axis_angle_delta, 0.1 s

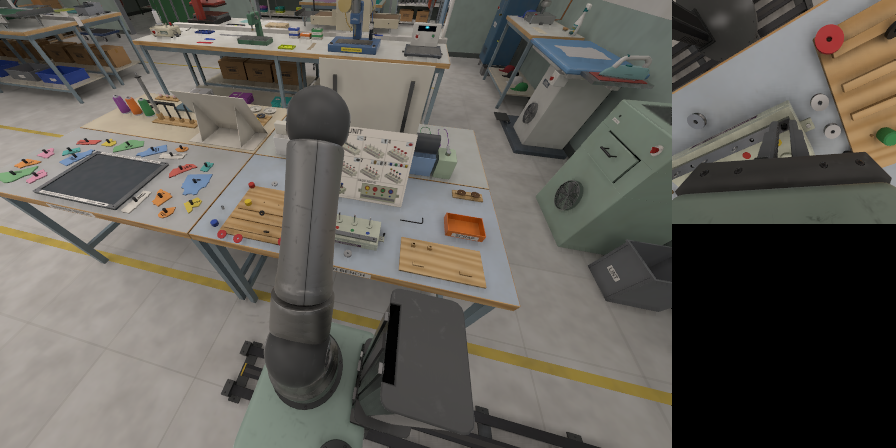R 174 -451 58, 0 0 -100, 93 -36 0, 14. Base. Camera -48 75 737, 16 -62 -77, -97 -25 0

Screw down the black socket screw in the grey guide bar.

position: 0.0 0.0 0.0; rotation: 0.00 -0.15 -0.99 0.4; gripper: 0.8
